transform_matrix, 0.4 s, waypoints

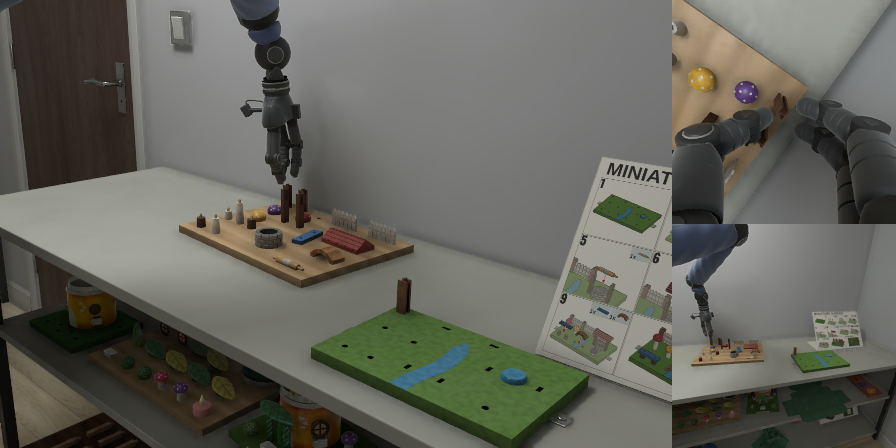R 754 -552 101, 11 -4 -99, 97 20 10, 24, tips 0 -24 177, 15 23 178, -15 23 178. Base. Camera -589 -1388 475, 85 44 -30, 47 -88 2
matrix: -0.196 0.975 0.106 0.754 0.978 0.202 -0.045 -0.552 -0.065 0.095 -0.993 0.101; gripper: 0.024; thumb: 0.000 -0.024 0.177; index: 0.015 0.023 0.178; middle: -0.015 0.023 0.178
base: 0.000 0.000 0.000

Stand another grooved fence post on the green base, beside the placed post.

matrix: -0.197 0.975 0.103 0.753 0.979 0.201 -0.032 -0.550 -0.051 0.094 -0.994 0.058; thumb: 0.000 -0.022 0.177; index: 0.015 0.021 0.178; middle: -0.015 0.021 0.178
